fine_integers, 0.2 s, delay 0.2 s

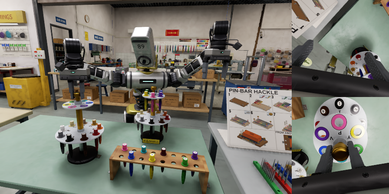R 481 -370 299, 0 0 -100, -11 -99 0, 31. L 490 259 392, 0 0 -100, 26 -97 0, 110. Base. Camera 1176 -169 477, -96 14 -26, 14 99 2
48061,-37003,29887,-31327,1778,-18,3065,48990,25932,39205,-31130,-4063,-38,11000,0,0,0

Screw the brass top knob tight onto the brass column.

48060,-37001,29786,-27087,15874,-51,2480,48988,25936,39200,-31131,-4065,-39,11000,-5,-2,-1
